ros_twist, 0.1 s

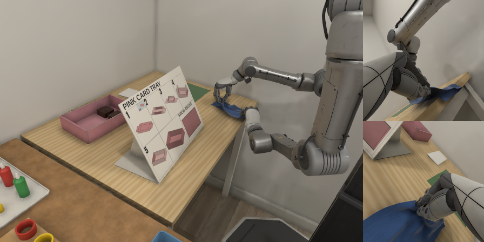R 580 -138 46, 0 0 -100, 80 60 0, 0, tips 17 43 135, 25 54 136, 7 54 135, -11 52 132. L 414 -134 40, 65 -57 -50, -38 32 -87, 0, tips 17 -41 135, 21 -55 136, 7 -53 136, -12 -52 131. Base. Camera -43 835 630, 57 -62 -54, -70 -71 7

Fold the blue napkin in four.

right_twist: {linear: {x: -0.006, y: -0.005, z: 0.035}, angular: {x: 0.00, y: 0.00, z: 0.00}}
right_gripper: {position: 0.000}
right_thumb: {thumb_x: 0.000, thumb_y: 0.000, thumb_z: 0.000}
right_index: {index_x: 0.000, index_y: 0.000, index_z: 0.000}
right_middle: {middle_x: 0.000, middle_y: 0.000, middle_z: 0.000}
right_ring: {ring_x: 0.000, ring_y: 0.000, ring_z: 0.000}
left_twist: {linear: {x: 0.005, y: -0.009, z: 0.034}, angular: {x: 0.00, y: 0.00, z: 0.00}}
left_gripper: {position: 0.000}
left_thumb: {thumb_x: 0.000, thumb_y: 0.000, thumb_z: 0.000}
left_index: {index_x: 0.000, index_y: 0.000, index_z: 0.000}
left_middle: {middle_x: 0.000, middle_y: 0.000, middle_z: 0.000}
left_ring: {ring_x: 0.000, ring_y: 0.000, ring_z: 0.000}
cmd_vel: {linear: {x: 0.000, y: 0.000}, angular: {z: 0.00}}
